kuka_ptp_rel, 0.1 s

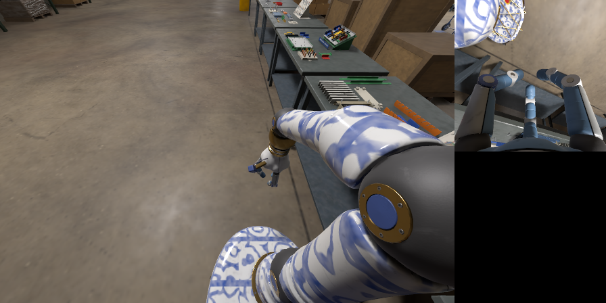R joints -12 -5 -11 129 -1 55 1, 358 1 1019, 1 0 -100, 100 1 1, 26, tips 0 -21 146, 18 11 146, -18 10 146. Torso joints 524. Base. Head 0 49. Camera 19 151 1546, 66 0 -75, 0 -100 0

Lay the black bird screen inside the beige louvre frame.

PTP_REL {A1 -0.01, A2 0.06, A3 0.01, A4 -0.04, A5 0.01, A6 0.00, A7 0.01}
GRIP(26.2)
SET_base({forward 14.8, left 0.0, turn_left 0.00})
